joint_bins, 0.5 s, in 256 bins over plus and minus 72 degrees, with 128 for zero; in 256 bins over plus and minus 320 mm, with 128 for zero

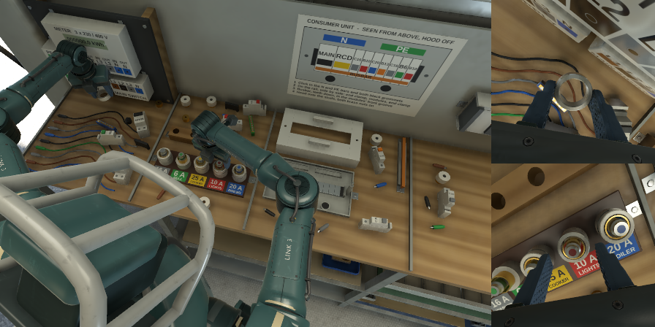R joints 86 -9 -98 64 -97 80 -102, 483 114 85, 12 -1 -99, -6 -100 0, 54. L joints 95 66 -104 60 91 -73 29, 526 579 128, 17 11 -98, 56 -83 0, 43. Torso joints 382. Base. Camera 58 -196 943, 45 23 -86, 44 -90 -1

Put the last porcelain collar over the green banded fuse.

135 129 132 130 133 133 128 113 134 154 130 167 118 122 141 78 129 128 128 128
